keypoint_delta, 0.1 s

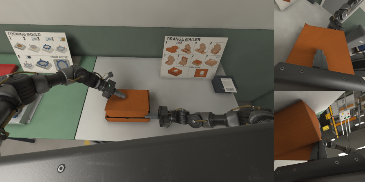R 58 682 227, -100 -3 3, -2 -14 -99, 2. L -82 657 342, 82 54 -20, -3 -32 -95, 0. Base. Head -7 60. Camera 791, 0 87 50, 100 0 0

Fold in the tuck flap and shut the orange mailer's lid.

R500503499500499498500502506 L500503497498501496499503505 B500500500 E499500
